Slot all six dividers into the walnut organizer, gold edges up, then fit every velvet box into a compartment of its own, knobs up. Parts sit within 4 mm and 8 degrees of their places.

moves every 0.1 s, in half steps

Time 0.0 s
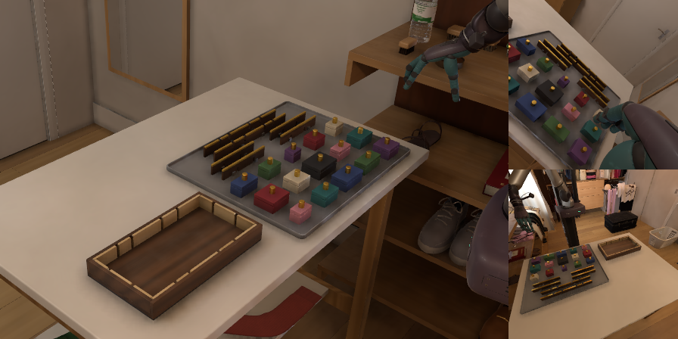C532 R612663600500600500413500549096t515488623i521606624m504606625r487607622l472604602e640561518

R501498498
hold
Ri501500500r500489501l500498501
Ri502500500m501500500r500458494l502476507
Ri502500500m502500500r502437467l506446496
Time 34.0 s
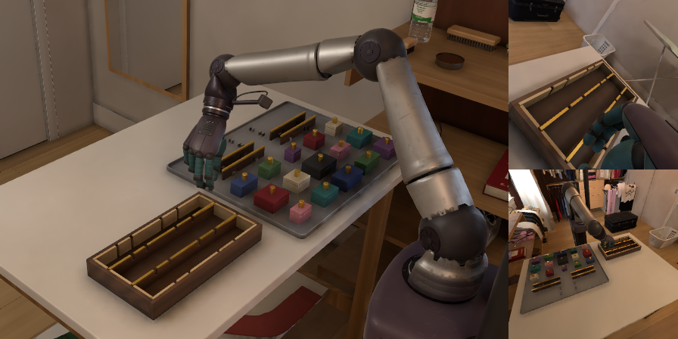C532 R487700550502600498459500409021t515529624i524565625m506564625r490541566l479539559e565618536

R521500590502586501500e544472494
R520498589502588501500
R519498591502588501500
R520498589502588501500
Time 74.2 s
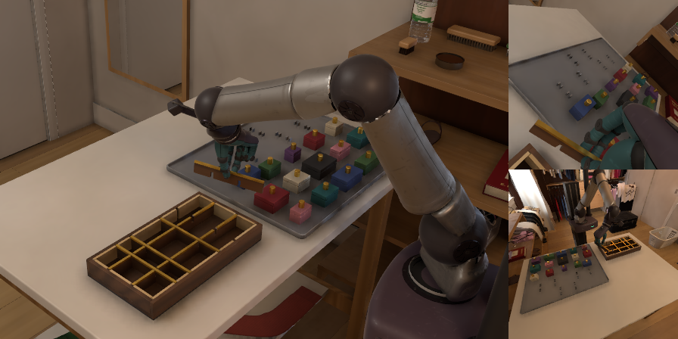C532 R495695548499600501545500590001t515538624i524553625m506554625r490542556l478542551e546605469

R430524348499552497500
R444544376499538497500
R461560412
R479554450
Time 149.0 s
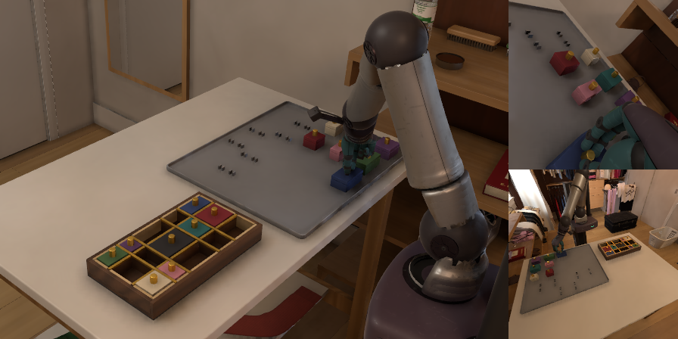C532 R569712590500600500527500596008t515534625i524557626m506557626r490540566l479539559e562598500

Rt500504499i500499500m500498499
R501500498t501510498i499499499m500496499r500500499l500500499
R501494498t500508498m500497499r500500497l500500497
R501468498
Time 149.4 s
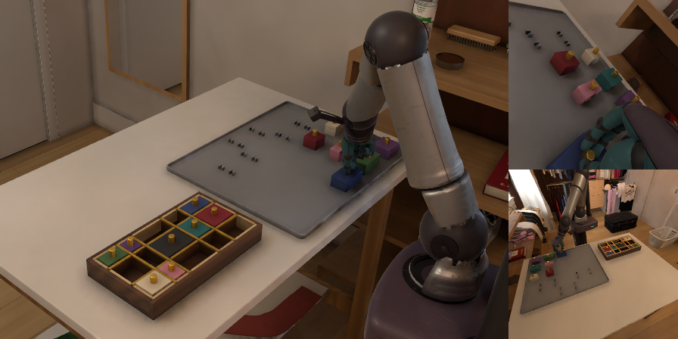C532 R569712590500600500527500596007t515535625i524557626m507557626r490540565l479539558e562598500

R498434495r500500497l500500498
R477404475t500505499i500497499m499496499r500501498l500501498
R452394449e571460406
R421416417
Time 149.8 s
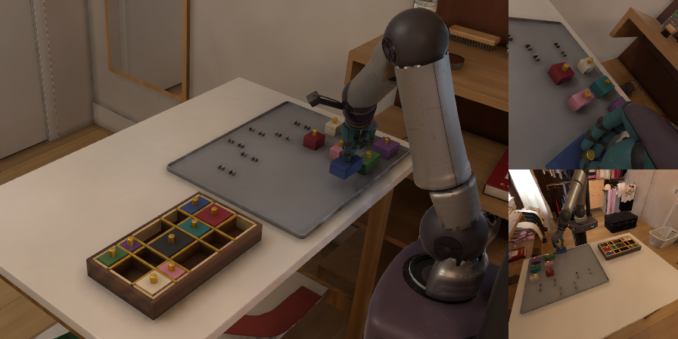C532 R566700587500600500527500596007t515535625i524557625m506557626r490541562l478540555e569593490

R401448395t500507498i499497499r500500499
R388476383r500500498l500500499
R382490376
R380498376m500496498r499501499
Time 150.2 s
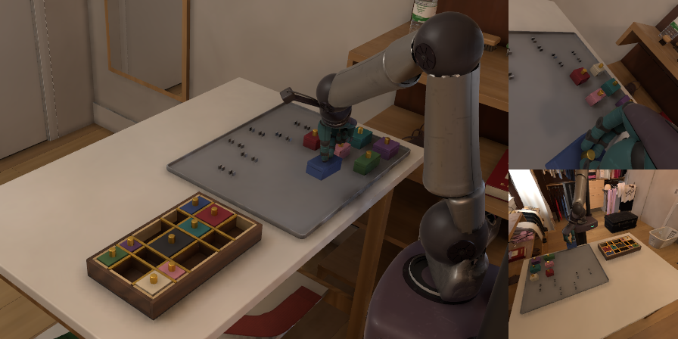C532 R549693570500600500527500596006t515535625i524557625m506557626r490541560l478540554e577590478

R381500374
R380500376
R379500373
R380500376
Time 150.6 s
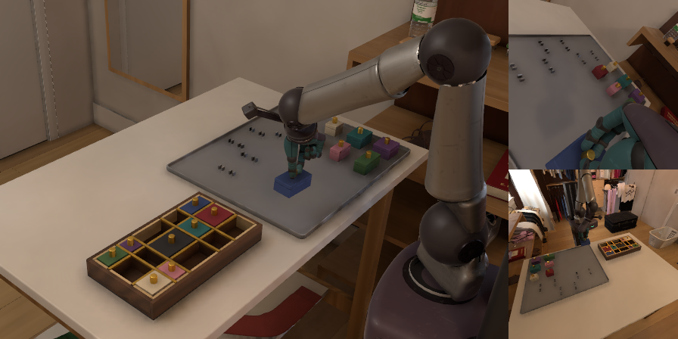C532 R530693550500600501527499596006t515535625i524557625m506557626r490542560l478540554e576590471

R379500373
R380500376
R380500376
R380500376
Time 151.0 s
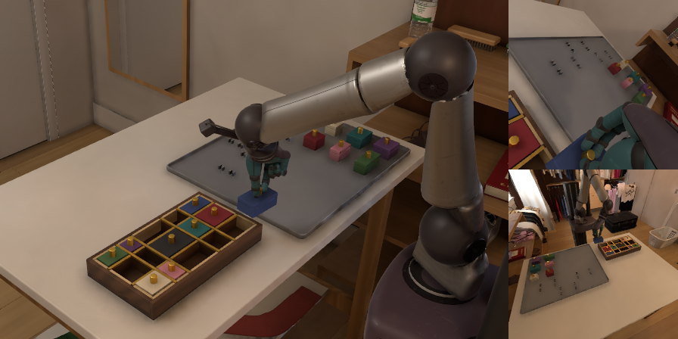C532 R510693530500600501527499596006t515535625i524557625m506557626r490542560l478540554e569593464

R380500376
R382506376
R387514380
R409532403
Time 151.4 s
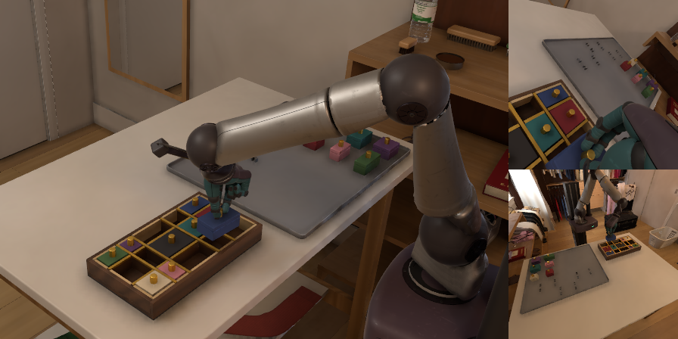C532 R491694510500600501527499596006t515535625i524557625m506557626r490542560l478540554e559600456

R435544431
R464538462
R485522482
hold
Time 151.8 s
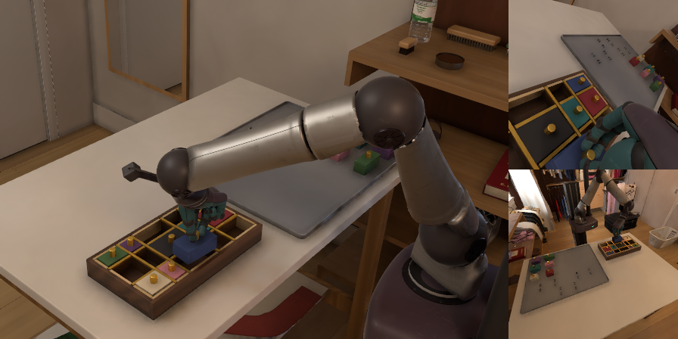C532 R482700501500600501527499596006t515535625i524557625m506557626r490542560l478540554e552605452

hold
hold
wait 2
R503498503t499506498r500500499l501500499
hold
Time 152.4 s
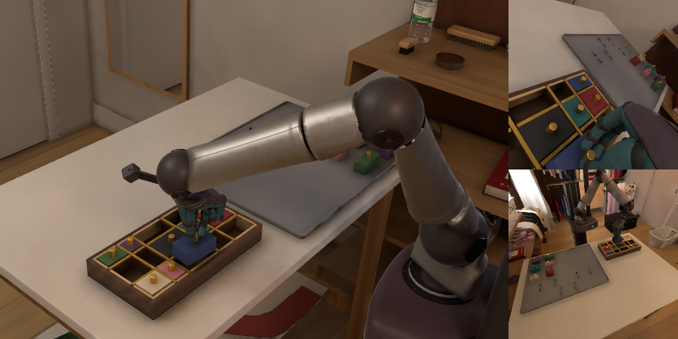C532 R482700501500600500527500596006t515535625i524557625m506557626r490542559l478540554e552605452

hold
R503502503501492498500
R503506503501486496500
R503508503501486496500
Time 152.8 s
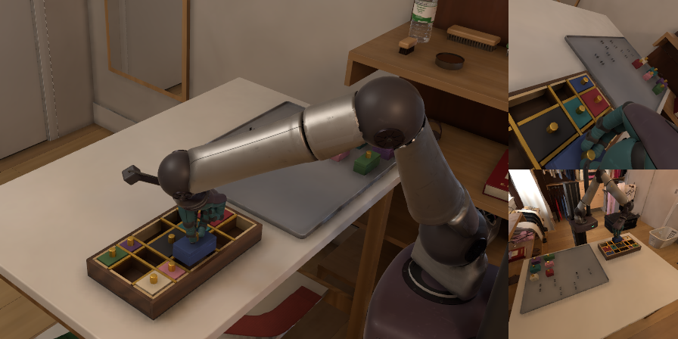C532 R482701502501600501523499597006t515535625i524557625m506557626r490542559l479540553e552605452

R501510503
R502514501
R502516501
R502514501
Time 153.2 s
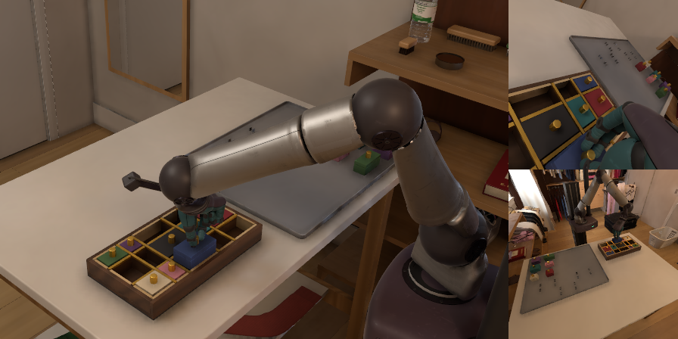C532 R482703502502600501521499598006t515535625i524557625m506557626r490542559l479540553e551606452

hold
hold
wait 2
R503508499
R503520499499502502500
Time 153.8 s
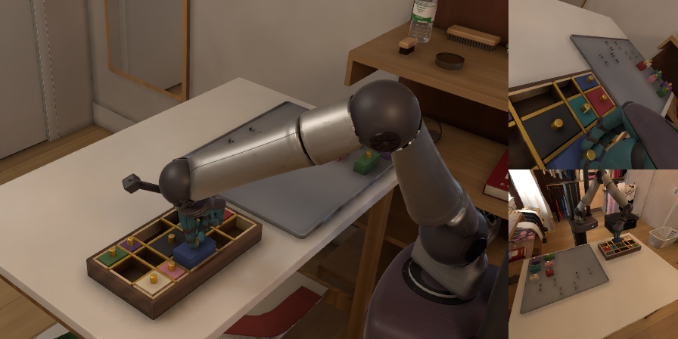C532 R482704502502600501521499598006t515535625i524557625m506557626r490542559l479540553e550606451

R503530499
R503532499
R503524499
hold
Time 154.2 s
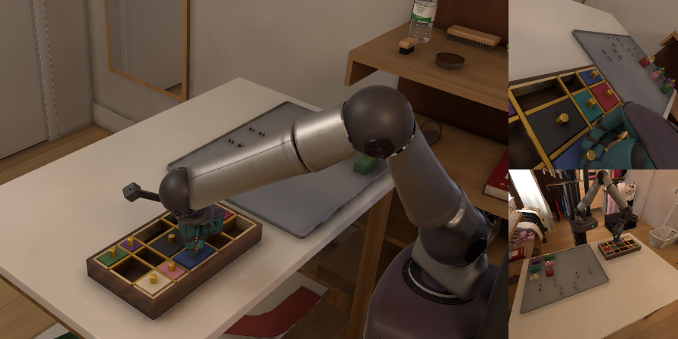C532 R482709501501600501522499598006t515535625i524557625m506557626r490542559l479540553e548608450

hold
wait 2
Rt499503499i500498499m500498499
R503492503t500499500i500500501m500500501
R507466509t500498500i500502500m500502500
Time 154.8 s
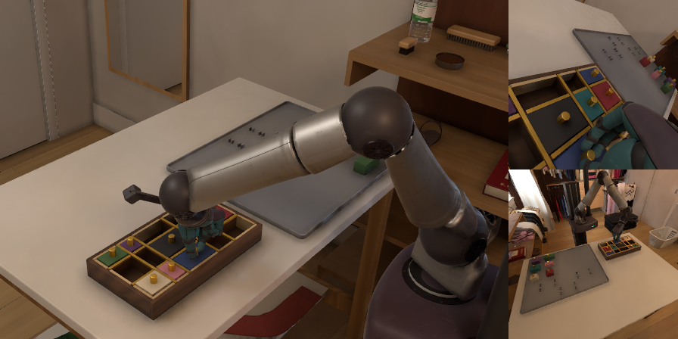C532 R482709501501600501522499598008t515534625i524557626m506557626r490542559l479540553e548608450

R516440520500502500500t500496500i500505500m500504500
R539436552500508500500t500491499i500510499m500511499r500500502l500500502
R565450586500514500500t500493500i500509500l500498503
R584472616500520500500t500496500m500506500l501498503
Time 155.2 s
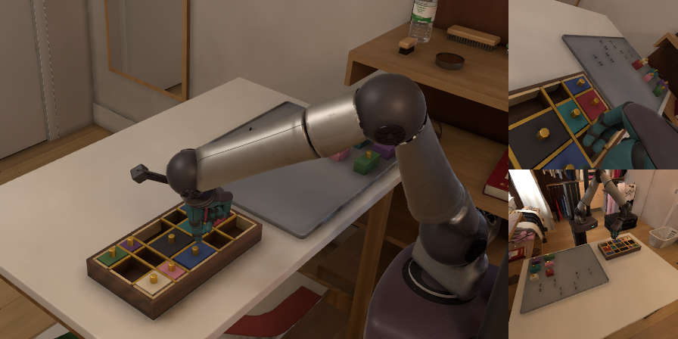C532 R486701508501600501525499597024t515527624i524565625m506566625r490541560l478540555e553604454

R593486628500524500500m500501500r500500502l501499503
R596494631500528500500
R598498632500530500500r500500502
R598498632500530500500r500500502l500500502
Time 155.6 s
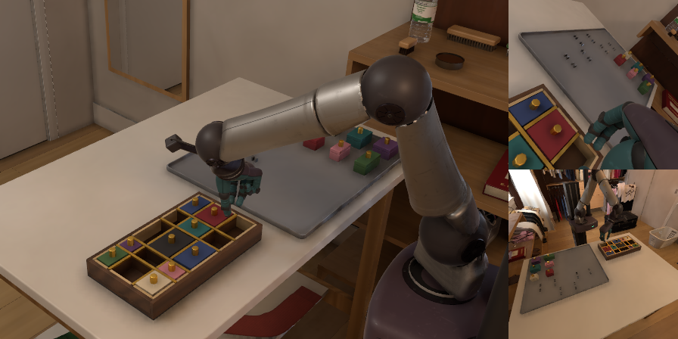C532 R501699528501600500538499592027t515526624i524567625m506568625r490541563l479539558e555600461

R597500634502530501500r500500502
R598500632502528501500r500500502
R598498632502530501500
R598498632500530500500r500499501
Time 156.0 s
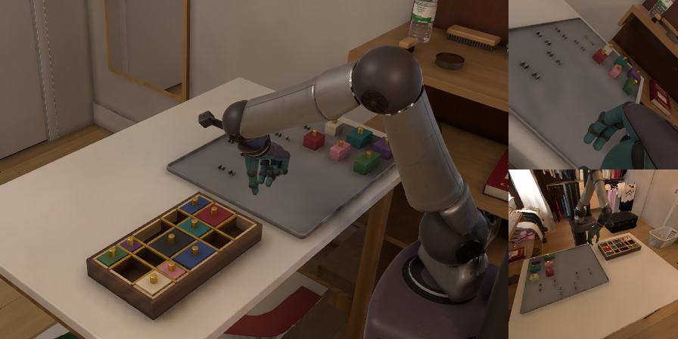C532 R516700549501600500552499585027t515526625i524567625m506568625r490541565l479538559e553600469

R600498632500530500500
R597498634502528501500r500499501
R597498634502528501500
R597498634502530501500
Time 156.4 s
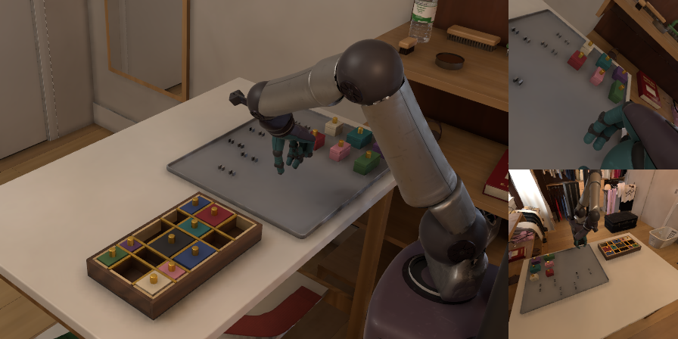C532 R531699570501600500566499576027t515526625i524567625m506568625r490540566l479538559e548602479

R598500632502530501500
R598500632502530501500
R598500632501528503500
R598498632499528502500
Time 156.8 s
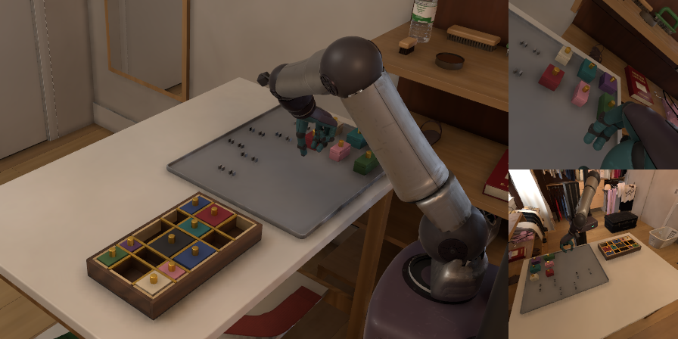C532 R546700592501600500577499564027t515526625i524567625m506568625r490540566l479539559e544607495

R598500632500528500500
R597506629500526500500
R592516623502522501500
R577532601502516501500
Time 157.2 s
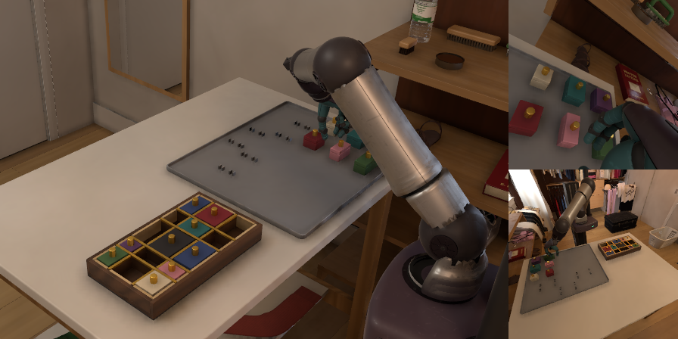C532 R561700613501600499586500552027t515526625i524567625m506568625r490540566l479539559e544615514

R555544572
R530538540
hold
R507506505
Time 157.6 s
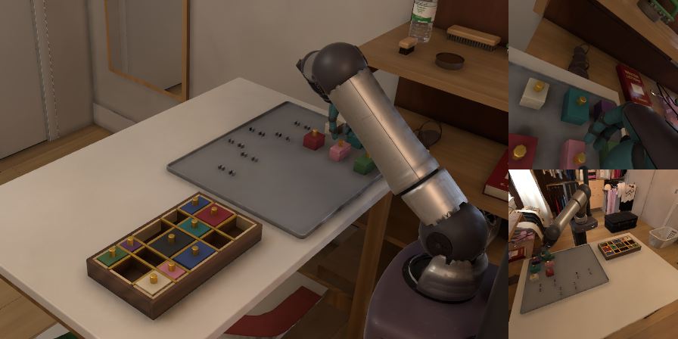C532 R568706622501600500588500548027t515526625i524567625m506568625r490540566l479539559e545621524

hold
hold
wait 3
R499498497
hold
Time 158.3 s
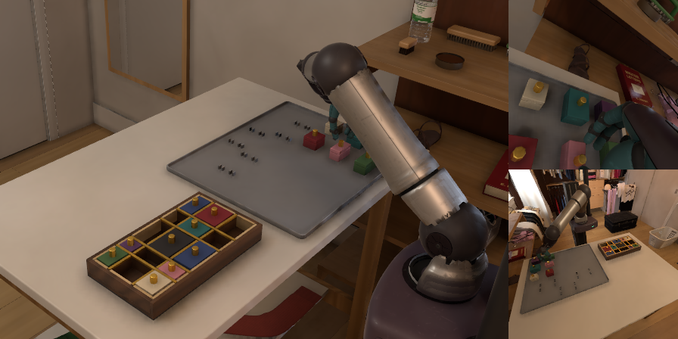C532 R568706622501600500588499548027t515526625i524567625m506568625r490540566l479539559e545621524

hold
hold
hold
R501514496t500506500i500495500m500495500
R499528496499498502500
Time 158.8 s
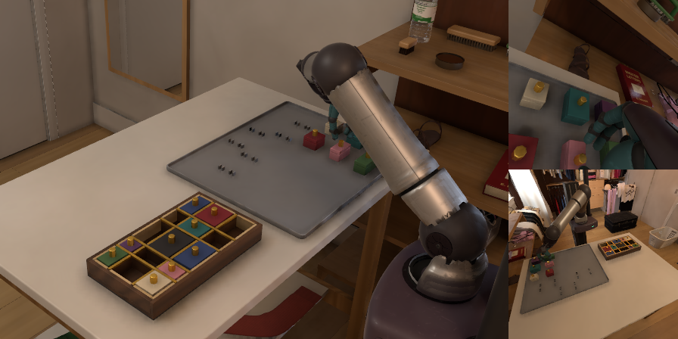C532 R568707622500600500588499548024t515527625i524566625m506566625r490540566l479539559e545621524

R499534496t500505500i500495500m500495500
R501528498t500505500i500495500m500495500
Rt500505500i500495500m500495500
R503508499t500505500i500495500m500495500
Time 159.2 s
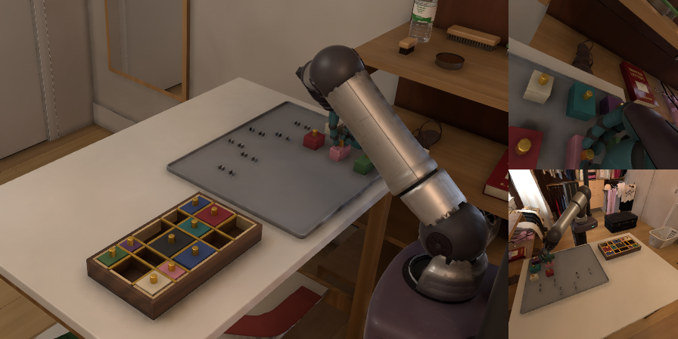C532 R568712622500600500587500549010t515534625i524559626m506559626r490540566l479539559e544623525

Rt500505500i500494500m500495500
Rt500502499i500499499m500499499
Rt501507497i499498498m500498498r500500498l500501499
Rr500500497l501500497
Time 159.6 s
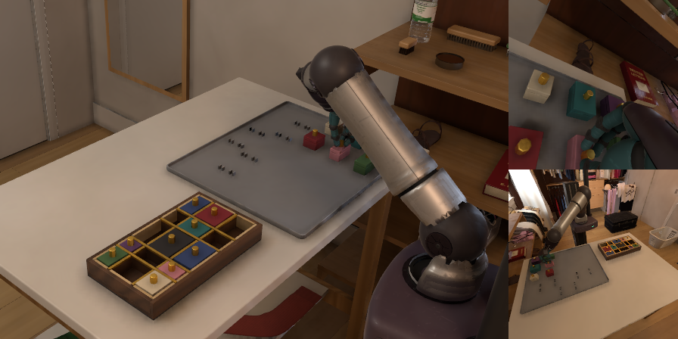C532 R568712622500600500587500549007t515536624i524558625m506558625r490540566l478539559e544623525

Rt501507498i499497499m500497499r500500497l501500497
R501492498r500500497l501501497
R501466498
R498434495t500506499r500500497l500501498
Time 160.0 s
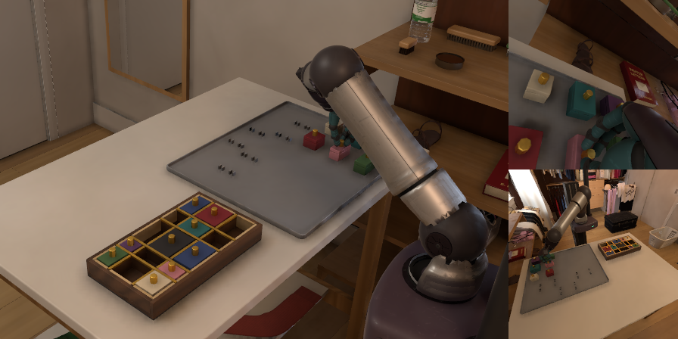C532 R568711622500600500587500549006t515536624i524558625m506558625r490540562l479540555e544623525

R480404474500496500500
R455394446500490500500
R427414413500478500500r500501499l500501499
R409446390500468500500e511430385
